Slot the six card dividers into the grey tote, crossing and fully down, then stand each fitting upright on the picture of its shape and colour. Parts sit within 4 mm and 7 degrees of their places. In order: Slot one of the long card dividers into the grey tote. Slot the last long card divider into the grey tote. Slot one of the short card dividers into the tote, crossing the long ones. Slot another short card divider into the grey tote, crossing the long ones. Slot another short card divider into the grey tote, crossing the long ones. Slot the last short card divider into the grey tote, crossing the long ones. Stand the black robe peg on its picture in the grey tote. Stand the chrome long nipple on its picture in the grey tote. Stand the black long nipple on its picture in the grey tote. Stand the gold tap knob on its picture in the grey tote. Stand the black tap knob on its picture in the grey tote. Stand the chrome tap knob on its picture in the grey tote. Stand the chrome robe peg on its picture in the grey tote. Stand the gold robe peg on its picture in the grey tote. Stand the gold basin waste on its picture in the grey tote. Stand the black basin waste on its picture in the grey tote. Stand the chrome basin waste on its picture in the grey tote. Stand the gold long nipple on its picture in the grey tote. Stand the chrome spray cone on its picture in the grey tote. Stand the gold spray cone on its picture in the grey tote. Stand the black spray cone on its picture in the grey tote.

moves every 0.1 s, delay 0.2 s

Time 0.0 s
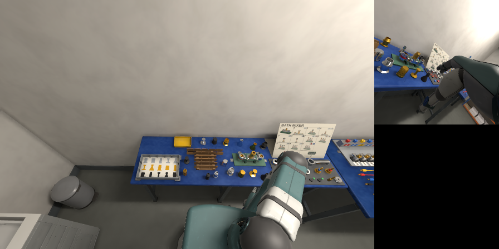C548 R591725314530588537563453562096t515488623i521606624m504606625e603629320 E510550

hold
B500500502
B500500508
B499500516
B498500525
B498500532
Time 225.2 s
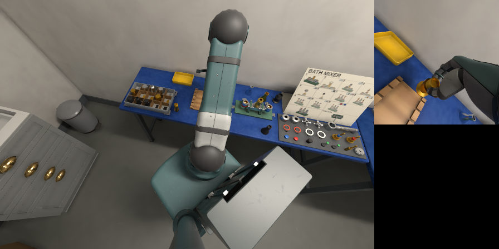C561 R534674438501600500515500599024t515526624i521565625m504564625e526552355 E462562

R444499492500489500500
R445500492500489500500
R445500492500489500500
R444500491499489501500
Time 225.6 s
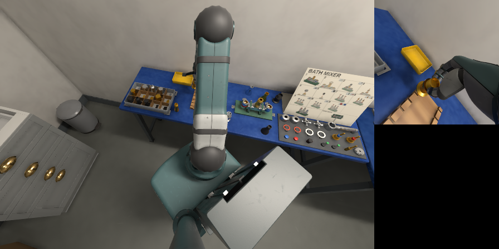C561 R514674435500600500502500600024t515526624i521565625m504564625e516550354 E462562

R444499491499489501500
R444499491500489501500
R445499491500489501500
R444500491500489500500
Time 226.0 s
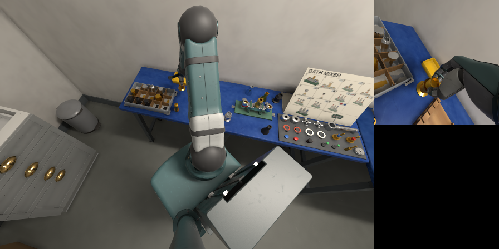C561 R491674431501600500485500599024t515526624i521565625m504564625e506549353 E462562

R444500491500489500500
R445500491500490501500
R446499491500490501500
R449501491500491500500
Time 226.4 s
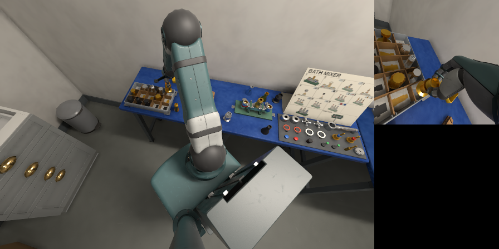C561 R465674427501600500468500595024t515526624i521565625m504564625e496550352 E462562

R452503491500491500500
R456506492500492501500
R461508493500494501500
R473511495500496500500
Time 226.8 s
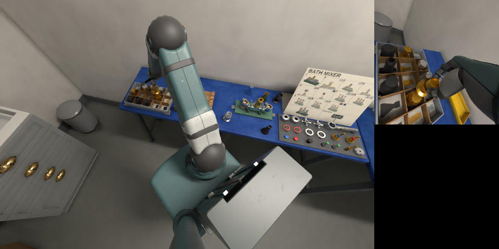C561 R445675424501600500455500589024t515526624i521565625m504564625e487553351 E462562

R485512497500497500500
R494508499
hold
hold
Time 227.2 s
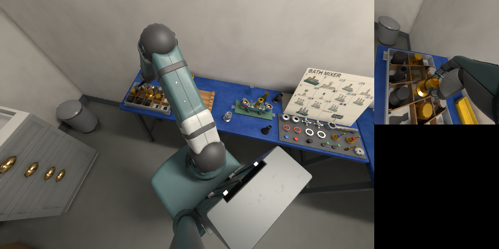C561 R435680423501600500450501587024t515526624i521565625m504564625e480558352 E462562

R500499499
R500500499
R500504500501499499500
R501509500501497498500
R501515501
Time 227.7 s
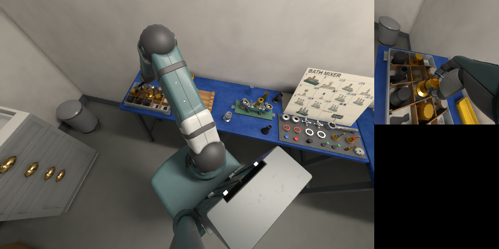C561 R435680423500600500450500587024t515526624i521565625m504564625e480559352 E462562

R500519501501499499500
R500521500
R500519500
R500514500
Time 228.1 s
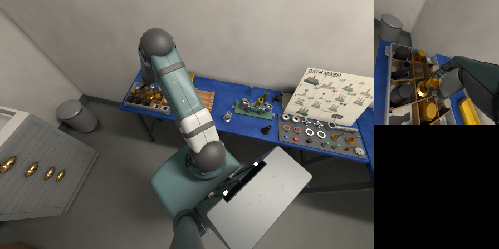C561 R435686423502600501448501585024t515526624i521565625m504564625e479563354 E462562

R501509500500500500500
R500504500
hold
hold
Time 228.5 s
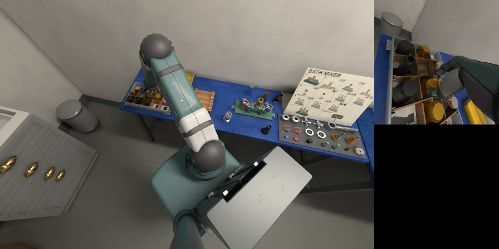C561 R435693423502600501447500585024t515526624i521565625m504564625e477567357 E462562

Rt500512497i500493498m500495498
Rt500504499i500498499m500498499
Rt500499500i500501500m500501500
Rt500497500i500503500m500503500
Rt500495500i500505500m500505500
Rt500493500i500508500m500510500
R500500500t500497500m500508500
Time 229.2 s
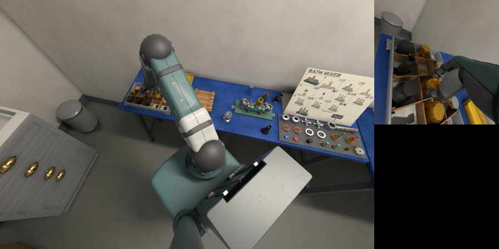C561 R435693423502600501447500585029t515523624i521567625m504566625e477567357 E462562

Rm500504500
Ri500501500
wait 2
R505488500t500499500i500501500m500501500
R513477500500502500500
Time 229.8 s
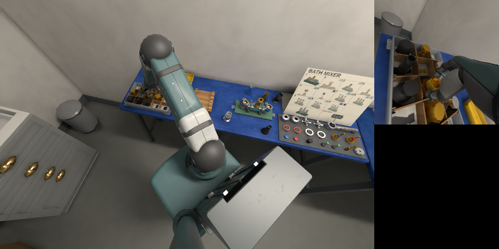C561 R435693423502600501447500585040t515519624i521575625m504574625e477568357 E462562

R527474499500504500500
R540479500500506499500
R548486500500507499500
R552492500500508499500
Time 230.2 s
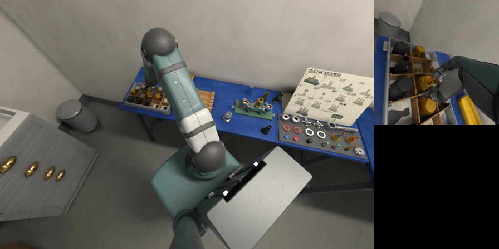C561 R441686423502600501450500587042t515518624i521575625m504575625e481561355 E462562

R555497500500509499500
R556499500501509499500
R556500500500509499500
R556500500500510499500
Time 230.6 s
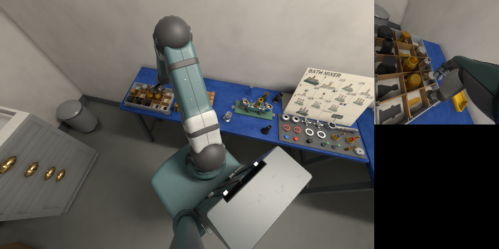C561 R462682422503600501460500592042t515518624i521575625m504575625e491554353 E462562

R557500501500510499500
R558500501500510499500
R557500500500511499500
R557500500500511499500
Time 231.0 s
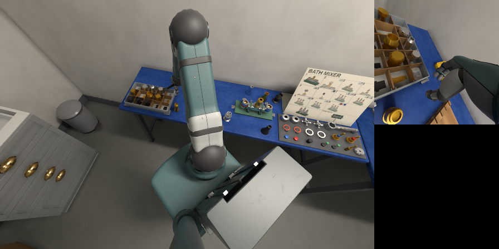C561 R485682422505600501474500597042t515518624i521575625m504575625e502551354 E462562

R558500500500511499500
R558500500500510498500
R557500499500510498500
R557500499500511499500
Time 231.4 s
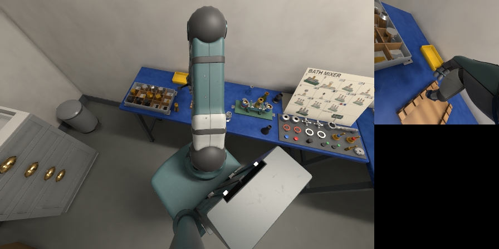C561 R508682422506600501490500599042t515518624i521575625m504575625e513550354 E462562

R557500499500511499500
R558500499500511499500
R557500499500511499500
R557500500500510499500
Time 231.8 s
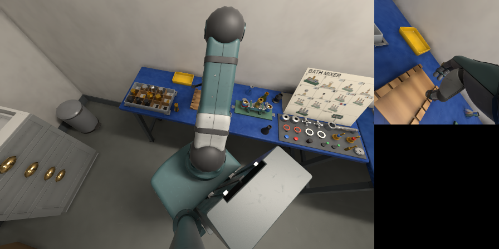C561 R532682421507600499506500600042t515518624i521575625m504575625e524550353 E462562

R557500500500510498500
R558500499500510498500
R558500498500510499500
R557499499500509499500
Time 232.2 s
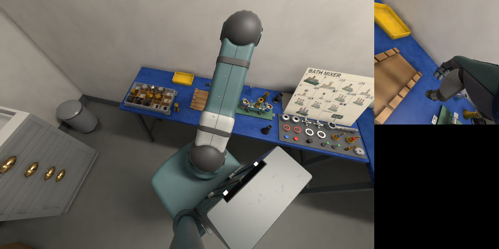C561 R552682421508600498519500598042t515518624i521575625m504575625e535552353 E462562

R557499499500509499500
R557500498500508499500
R557500498500508498500
R556500498500508499500
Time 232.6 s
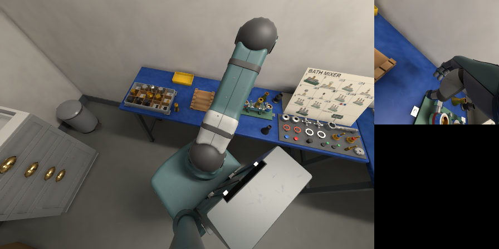C561 R579682421509600496535500594042t515518624i521575625m504575625e545555351 E462562

R556500499500507499500
R556500499500507499500
R556500499500507499500
R556499498500506499500
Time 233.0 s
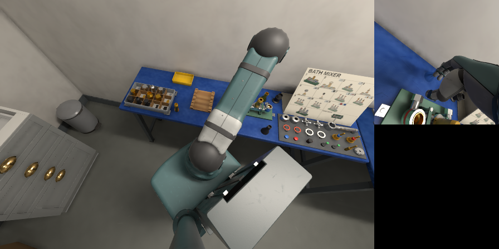C561 R602682420510599495545500589042t515518624i521575625m504575625e555561350 E462562

R556499498500506498500
R555500499500506499500
R553501499500505499500
R550502499500504499500
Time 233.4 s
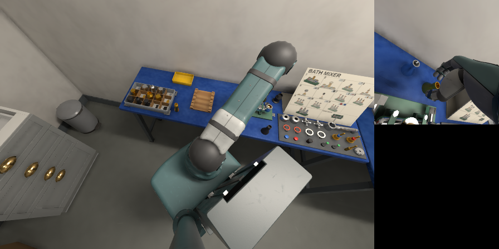C561 R626682420510599493554500584042t515518624i521575625m504575625e565569348 E462562

R546503499500504499500
R541504498500504499500
R531507499
R519509499500501499500
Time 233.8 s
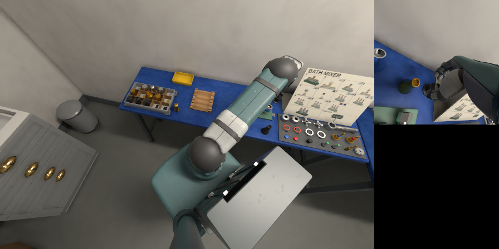C561 R647682419510599492560501580042t515518624i521575625m504575625e574582347 E462562

R509506499
hold
hold
hold
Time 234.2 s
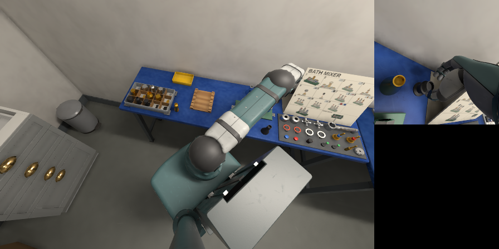C561 R656686419511599491562501579042t515518624i521575625m504575625e577591347 E462562

R504505499501501500500
R507510499
R506514499
R502515500500500500500
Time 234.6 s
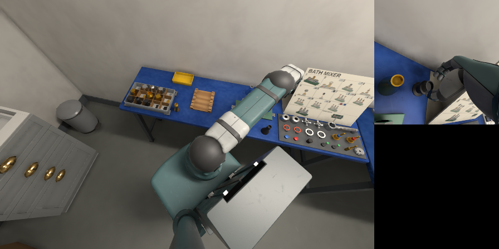C561 R658687419511599492562500578042t515518624i521575625m504575625e578592347 E462562

R500514499
R500511500
R500507500
hold
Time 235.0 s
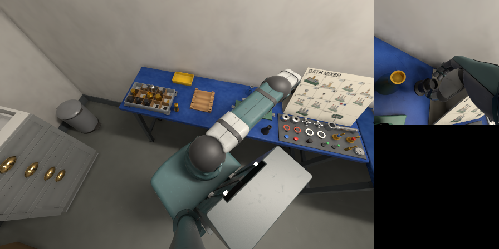C561 R659693418511599491563500578042t515518624i521575625m504575625e579598347 E462562

hold
Rt500505500i500496500m500495500
hold
Ri500496500m500495500
Rt500504500i500496500m500495500
